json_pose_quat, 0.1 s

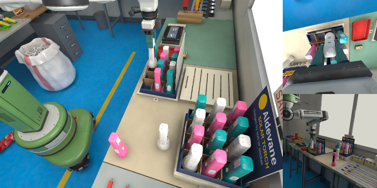R 829 39 203, 0 0 -100, 37 93 0, 38. Base. Camera 786 -618 630, -5 63 -78, 99 -6 -11
{"arm": {"position": [0.829, 0.039, 0.203], "rotation": [0.001, 0.188, 0.982, -0.001], "gripper": 0.038}, "base": [0.000, 0.000, 0.000]}

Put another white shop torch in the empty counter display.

{"arm": {"position": [0.828, 0.040, 0.192], "rotation": [0.002, 0.188, 0.982, 0.000], "gripper": 0.000}}
